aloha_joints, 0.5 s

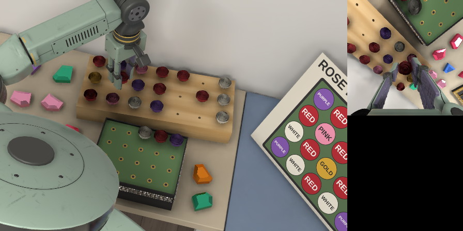R joints -76 108 75 98 70 101 83, 671 196 152, 1 1 -100, -94 34 0, 31. Torso joints 535. Base. Camera -137 -300 1261, 56 23 -79, 54 -83 13
[-1.330, 1.892, 1.314, 1.713, 1.219, 1.763, 1.456, 0.26, 0.535, 0.000, 0.000, 0.000]

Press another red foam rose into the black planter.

[-1.425, 1.917, 1.214, 2.025, 1.097, 1.713, 1.262, 0.19, 0.534, 0.000, 0.000, 0.000]
